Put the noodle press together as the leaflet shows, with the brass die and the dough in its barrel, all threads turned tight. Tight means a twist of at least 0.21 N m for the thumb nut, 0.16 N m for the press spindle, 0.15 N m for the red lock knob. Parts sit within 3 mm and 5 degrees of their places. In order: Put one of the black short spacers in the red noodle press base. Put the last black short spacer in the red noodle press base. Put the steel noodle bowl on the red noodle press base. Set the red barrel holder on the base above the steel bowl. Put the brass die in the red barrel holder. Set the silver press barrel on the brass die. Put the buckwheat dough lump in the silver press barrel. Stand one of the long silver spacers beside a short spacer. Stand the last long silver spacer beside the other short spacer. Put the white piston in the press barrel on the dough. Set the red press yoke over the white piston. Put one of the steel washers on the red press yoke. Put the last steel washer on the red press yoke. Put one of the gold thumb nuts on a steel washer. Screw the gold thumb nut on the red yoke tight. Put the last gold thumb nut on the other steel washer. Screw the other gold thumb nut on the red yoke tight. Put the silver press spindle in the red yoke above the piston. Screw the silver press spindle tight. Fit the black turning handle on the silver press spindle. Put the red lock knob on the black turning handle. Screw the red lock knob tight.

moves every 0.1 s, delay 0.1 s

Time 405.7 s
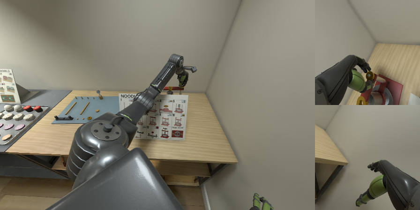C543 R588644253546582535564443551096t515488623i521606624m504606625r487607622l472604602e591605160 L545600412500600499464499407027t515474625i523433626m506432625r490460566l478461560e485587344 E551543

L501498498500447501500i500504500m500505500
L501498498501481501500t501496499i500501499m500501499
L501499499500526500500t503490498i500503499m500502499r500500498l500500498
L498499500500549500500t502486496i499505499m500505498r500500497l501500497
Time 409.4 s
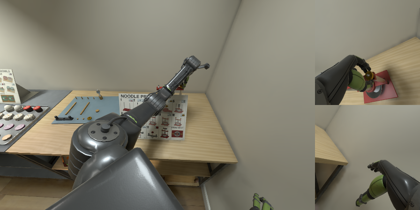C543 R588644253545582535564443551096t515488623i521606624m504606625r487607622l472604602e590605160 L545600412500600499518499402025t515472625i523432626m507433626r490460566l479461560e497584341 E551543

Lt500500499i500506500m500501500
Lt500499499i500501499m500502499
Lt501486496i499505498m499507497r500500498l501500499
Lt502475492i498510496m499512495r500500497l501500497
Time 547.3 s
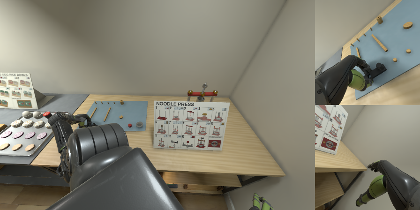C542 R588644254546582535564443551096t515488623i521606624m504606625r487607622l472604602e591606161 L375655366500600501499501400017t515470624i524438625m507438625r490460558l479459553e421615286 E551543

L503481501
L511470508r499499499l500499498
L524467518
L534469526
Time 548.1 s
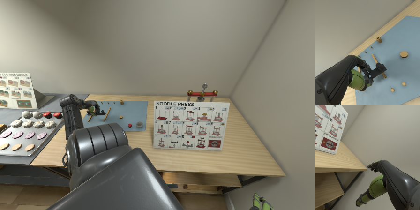C543 R588644253546582535564443551096t515488623i521606624m504606625r487607622l472604602e591606161 L397633382499600501499501400017t515470624i524438625m507438625r490457556l478458551e422614294 E551543

L539473529500501499500
L540473529
L540474529
L540474528
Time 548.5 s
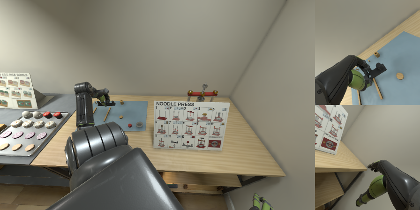C543 R588644253546582535564443551096t515488623i521606624m504606625r487607622l472604602e591606161 L413622395500600500498500400017t515470624i524438625m507438625r490457556l478458551e424610306 E551543

L542475526
L544476524
L545477522500501500500
L546478520
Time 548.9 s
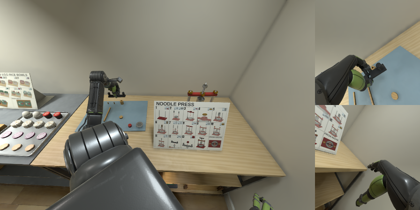C543 R588644253546582535564443551096t515488623i521606624m504606625r487607622l472604602e591606161 L432612405500600500498500400017t515470624i524438625m507438625r490457556l478458551e428604318 E551543

L547479518
L549479516
L550480514
L550481513
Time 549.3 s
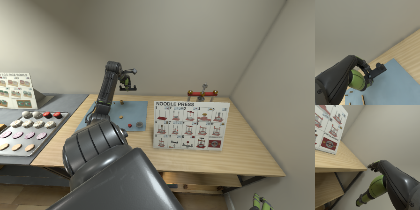C543 R588644253546582535564443551096t515488623i521606624m504606625r487607622l472604602e591606161 L453603413499600500498500400017t515470624i524438625m507438625r490457556l478458551e433597328 E551543

L551482512500501499500
L551483511
L551482511
L551482511501501499500
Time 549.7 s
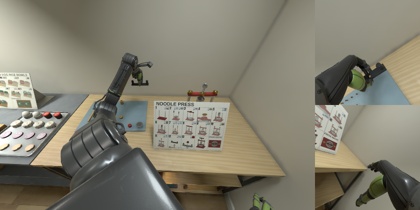C543 R588644253546582535564443551096t515488623i521606624m504606625r487607622l472604602e591606160 L475596418499600499498499400017t515470624i524438625m507438625r490457556l478458551e441589339 E551543

L552482511
L552483511
L552482510
L552482508
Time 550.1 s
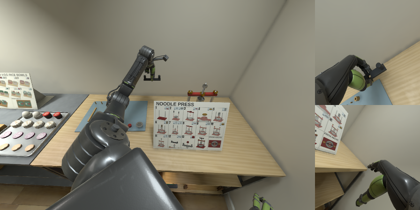C543 R588644253546582534564443551096t515488623i521606624m504606625r487607622l472604602e591606160 L499588424500600499497499400017t515470624i524438625m507438625r490457556l478458551e458582347 E551543

L552482505501501500500
L553483500
L553485496
L552487491t503483495m499509495
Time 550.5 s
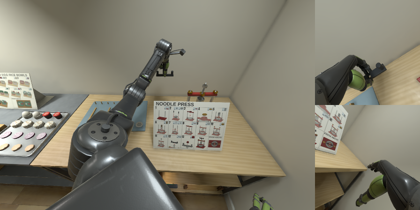C543 R588644253546582535564443551096t515488623i521606624m504606625r487607622l472604602e590606160 L519583424499600500497500400017t515470624i524438625m507438625r490457556l478458551e478575349 E551543

L551488486
L550490481
L548492476
L547494473t501483495m500507497
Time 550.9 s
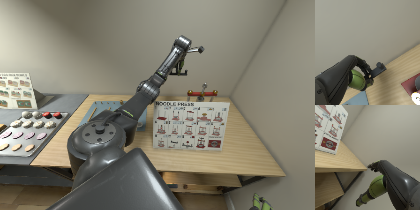C543 R588644253545582535564443551096t515488623i521606624m504606625r487607622l472604602e590606160 L544579415500600500497500400017t516470624i524438625m506439624r490457556l478458551e493571347 E551543

L547494472
L546494471
L546494470
L544495471
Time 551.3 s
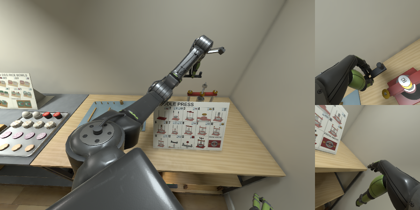C543 R588644253545582535564443551096t515488623i521606624m504606625r487607622l472604602e590606160 L562577405500600500497500400017t516470624i524438625m507439624r490457556l478458551e507568342 E551543

L542495472
L534499477
L521505485
L509508493
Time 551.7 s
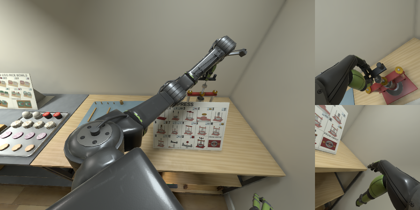C543 R587644253545582535564443551096t515488623i521606624m504606625r487607622l472604602e590606161 L576578396499600500497500400017t516470624i524438625m507439624r490457556l478458551e517565336 E551543

Lt500483495
hold
hold
hold
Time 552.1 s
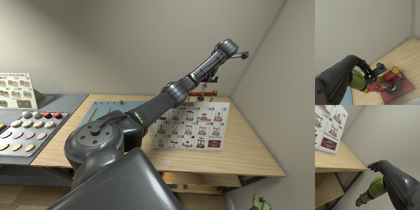C543 R588644253545582535564443551096t515488623i521606624m504606625r487607622l472604602e590606160 L577579395500600500497500400017t515470624i524438625m507438624r490457556l478458551e517566335 E551543

hold
hold
L497499499
hold
hold
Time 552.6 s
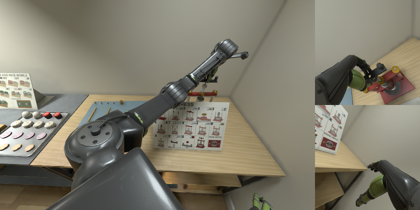C543 R588644253545582535564443551096t515488623i521606624m504606625r487607622l472604602e590606161 L577579395500600500497500400017t515470624i524438625m507438624r490457556l478458551e517566335 E551543

hold
L498499499499500500500
L498501499499501499500
L498503500499502499500
L498504500
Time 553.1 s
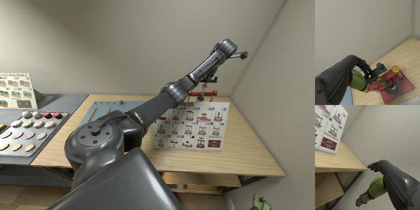C543 R588644253545582535564443551096t515488623i521606624m504606625r487607622l472604602e590606161 L576580395500600499496499400017t515470624i524438625m507438624r490457556l478458551e516567336 E551543

L499504499
L499504499
L499504499
L499504499
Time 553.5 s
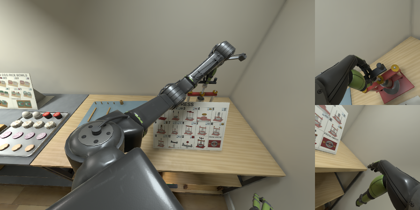C543 R588644253545582535564443551096t515488623i521606624m504606625r487607622l472604602e590606161 L576582395500600499495499400017t515470624i524438625m507438624r490457556l478458551e516569336 E551543

L499504499
L499504499
L499504499
L499504499
